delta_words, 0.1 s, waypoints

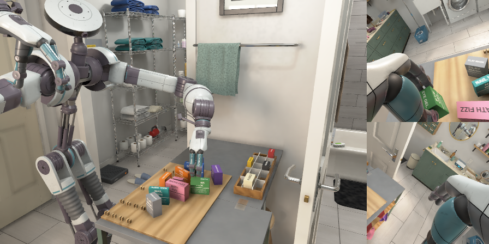R -354 100 665, 0 100 0, 95 0 -32, 119, tips 21 -14 152, 30 130 154, 6 130 155. L 44 506 990, -3 100 1, 6 -1 100, 42, tips 22 -26 153, 34 -88 154, 9 -88 154. Base. Camera 1490, 0 29 96, 100 1 0

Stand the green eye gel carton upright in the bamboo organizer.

R down 1 tipaway 0 L right 54 down 1 away 54 ccw 22 tipleft 1 close 14t501488497i499506499m500507498 B500500500
